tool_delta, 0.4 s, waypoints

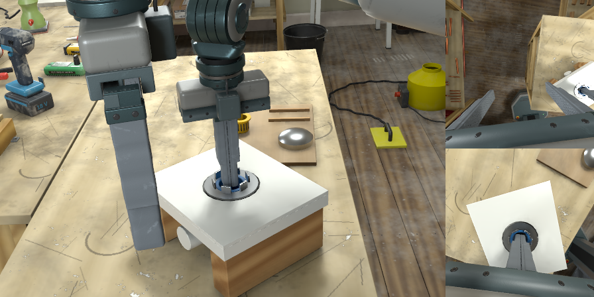R -27 488 762, 0 100 0, 98 1 21, 0. L -95 283 434, 0 100 0, -18 0 98, 128. Base. Camera 613, -4 50 87, 100 8 0

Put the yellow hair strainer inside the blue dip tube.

R555516460500500500505 L499500500 B500500500
